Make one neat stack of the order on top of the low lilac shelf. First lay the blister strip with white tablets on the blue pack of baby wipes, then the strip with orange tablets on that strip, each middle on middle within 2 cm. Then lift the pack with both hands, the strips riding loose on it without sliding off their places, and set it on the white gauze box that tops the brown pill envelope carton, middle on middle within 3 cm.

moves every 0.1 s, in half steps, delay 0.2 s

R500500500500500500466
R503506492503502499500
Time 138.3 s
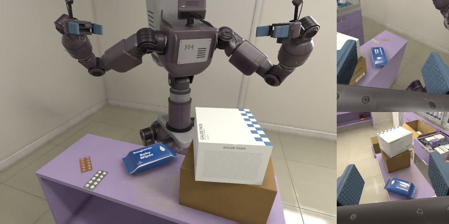C526 R425513456579507440440492420094e393570545 L596515450402507480480504598094e654575517

R509514480506502494500
R517526462512504489500
R526538443518508485500
R532548431522510480500
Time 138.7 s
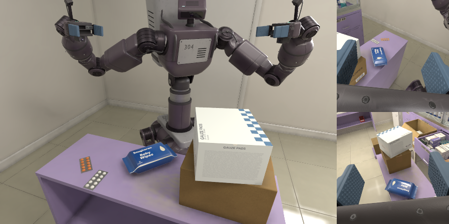C526 R427516452579506439439499421089e393570545 L596515451402507480480504598094e654575517

R535556421525512477500
R536560415526512475500
R537560416526512475500
R537560416527514476500
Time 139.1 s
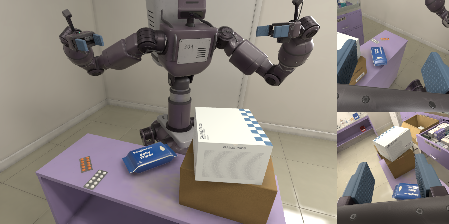C526 R434527435575504434435523428060e390568540 L596515451402507480480504598094e654575517

R537560416527514476500
R537560416527512476500
R536560413527512476500
R536562413527512477500
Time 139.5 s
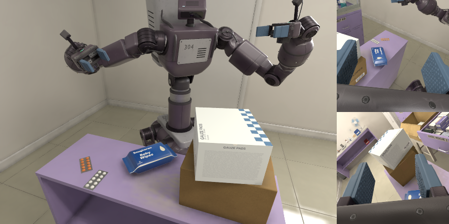C526 R443540417570505428436549441060e386562529 L596515451402507480480504598094e654575517

R537562416527514477500
R537560416526514475500
R536560415526514475500
R534562414527512477500
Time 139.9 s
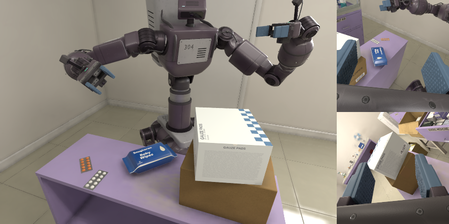C526 R451553398564507424442570458060e383553511 L596515451402507480480504598094e654575517

R533564416529512478500
R530570419531514483500
R522578423530516491500
R509582437531516502500
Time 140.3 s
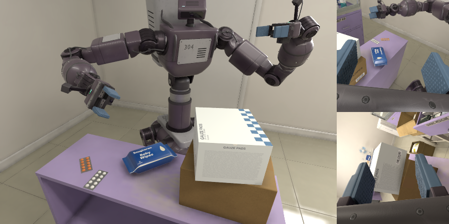C526 R458567380559513420452585479060e386546489 L596515451402507480480504598094e654575517

R496582456530516512500
R482574477526514522500
R473564493522510529500e528414448
R466558505520506534500e526430462
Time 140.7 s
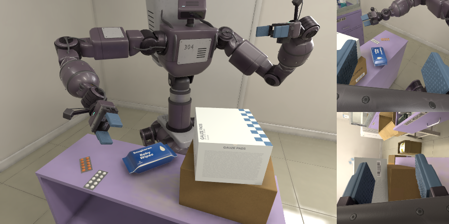C526 R459585370548534419445584502060e392529471 L596515450402507480480504598094e654575517

R463554510517506536500e523446470
R463550515517506536500e519464477
R463552517518506534500
R464554519518504534500
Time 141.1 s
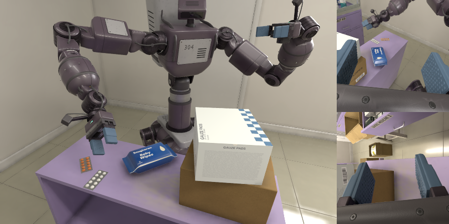C526 R452596372533555423426566515060e397518464 L596515450402507480480504598094e654575517

R464554517517504536500
R465552516517504536500
R464552517518504534500
R464550517518504534500
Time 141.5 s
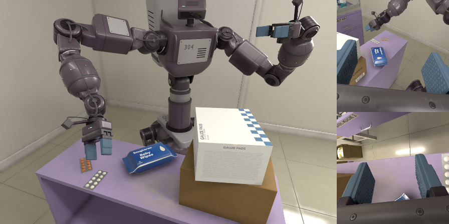C526 R444608375515570431413543524060e399518461 L596515450402507480480504598094e654575517

R467550516516504535500
R468548514516504533500
R470544515515504530500
R475534512511504525500
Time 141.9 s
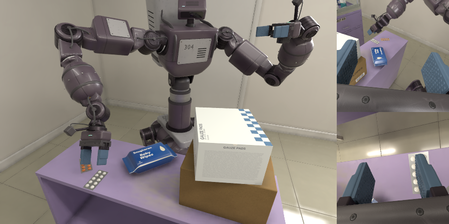C526 R437619379494580440406516531060e401523458 L596515451402507480480504598094e654575517

R482524509509502518500
R490514505505502510500
hold
hold
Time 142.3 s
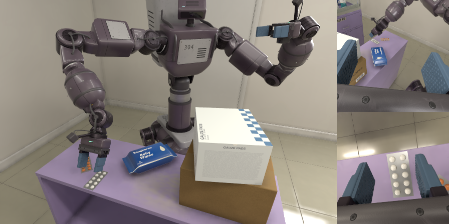C526 R433624381482582446406501533060e402526456 L596515451402507480480504598094e654575517

R498500499500500500500
hold
R500508500
R501520503
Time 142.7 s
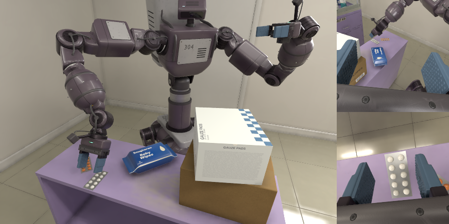C526 R433624381481582446406500533060e402527456 L596515451402507480480504598094e654575517

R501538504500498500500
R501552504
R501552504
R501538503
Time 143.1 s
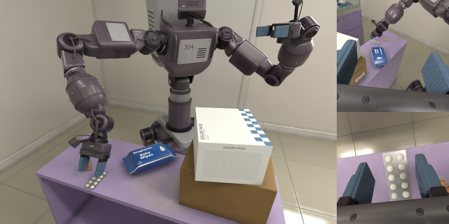C526 R433632382482582446405500532060e402532455 L596515451402507480480504598094e654575517

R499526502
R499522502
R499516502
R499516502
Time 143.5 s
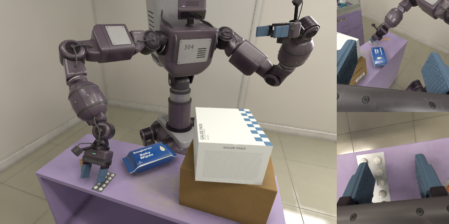C526 R433638382482582445405501532060e403537454 L596514451402507480480504598094e654575517

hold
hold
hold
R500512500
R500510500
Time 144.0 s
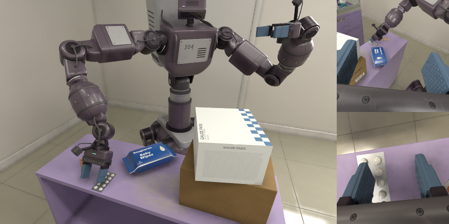C526 R433638382483582445405502532060e403537454 L596515451402507480480504598094e654575517

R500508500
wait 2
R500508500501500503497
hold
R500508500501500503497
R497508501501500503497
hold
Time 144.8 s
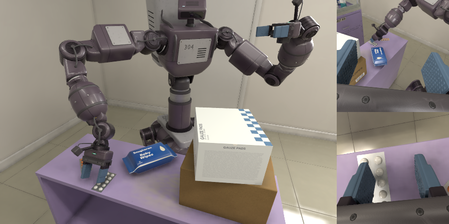C526 R433638382482582445405501532057e403537454 L596515451402507480480504598094e654575517

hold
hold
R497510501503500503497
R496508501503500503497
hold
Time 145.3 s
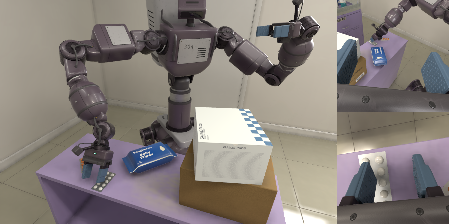C526 R433638382482582445405501532054e403537454 L596515451402507480480504598094e654575517

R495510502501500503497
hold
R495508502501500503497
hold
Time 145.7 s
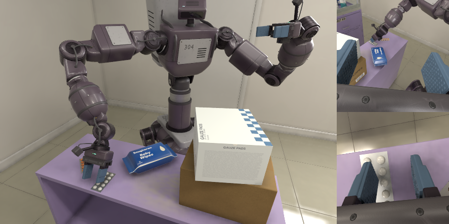C526 R434638382483582445405501532049e403537454 L596515451402507480480504598094e654575517

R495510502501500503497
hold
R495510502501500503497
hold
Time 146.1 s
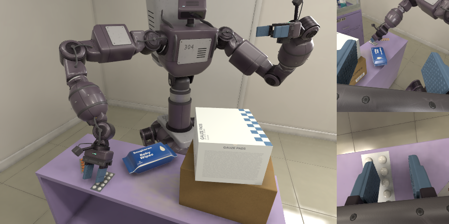C526 R434638382483581445405502532044e403537454 L596515451402507480480504598094e654575517

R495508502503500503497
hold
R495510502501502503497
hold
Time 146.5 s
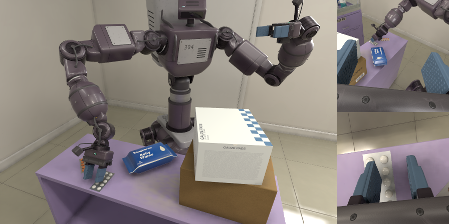C526 R434638382483582445405501532039e403537454 L596515451402507480480504598094e654575517

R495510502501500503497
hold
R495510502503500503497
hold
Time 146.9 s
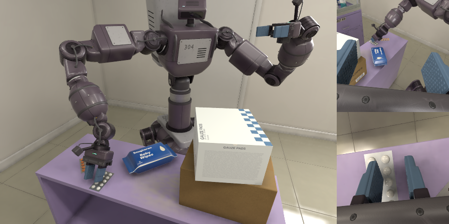C526 R434638382483581445405501532034e403537454 L596515451402507480480504598094e654575517

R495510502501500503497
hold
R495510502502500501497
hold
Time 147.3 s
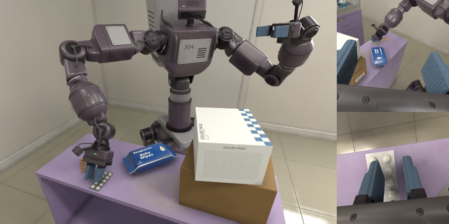C526 R434638382483581445405501532029e403537454 L596515451402507480480504598094e654575517

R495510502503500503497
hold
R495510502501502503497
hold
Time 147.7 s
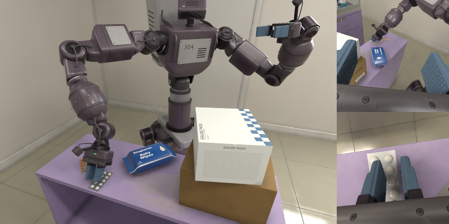C526 R434638382483582445405501532024e403537454 L596515451402507480480504598094e654575517

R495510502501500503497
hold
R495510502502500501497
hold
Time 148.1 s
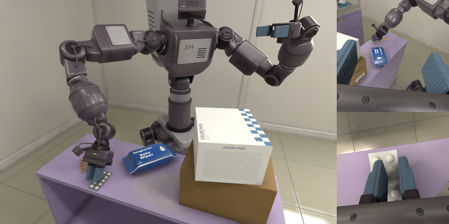C526 R434638382482581445405501532019e403537454 L596515451402507480480504598094e654575517

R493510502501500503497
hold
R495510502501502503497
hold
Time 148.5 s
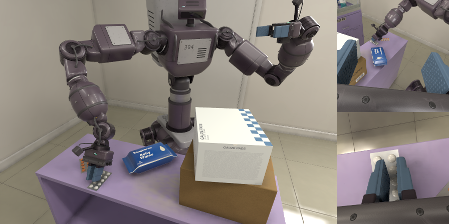C526 R434638382483581445405501532014e403537454 L596515451402507480480504598094e654575517

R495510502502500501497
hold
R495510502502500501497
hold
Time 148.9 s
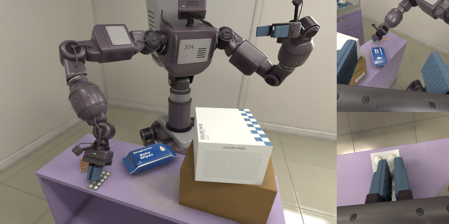C526 R433637382482581445405501532008e403537454 L596515451402507480480504598094e654575517

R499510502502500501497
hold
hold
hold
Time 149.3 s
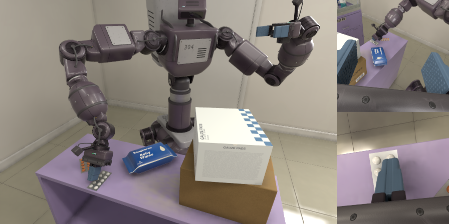C526 R433637382482582445405501532000e403537454 L596515451402507480480504598094e654575517

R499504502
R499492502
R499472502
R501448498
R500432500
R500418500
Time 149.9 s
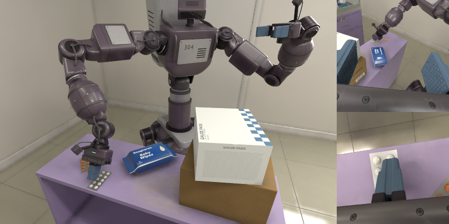C526 R433633382482582445405500532000e402532455 L595515450402507480480504598094e654575517

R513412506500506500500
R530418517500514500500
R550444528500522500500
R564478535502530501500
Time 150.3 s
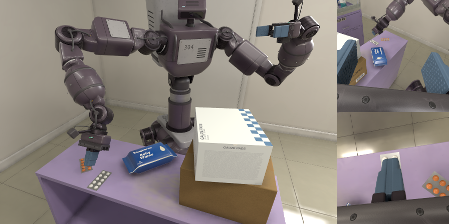C526 R435616383480582446406501535000e401519458 L596514451402507480480504598094e654575517

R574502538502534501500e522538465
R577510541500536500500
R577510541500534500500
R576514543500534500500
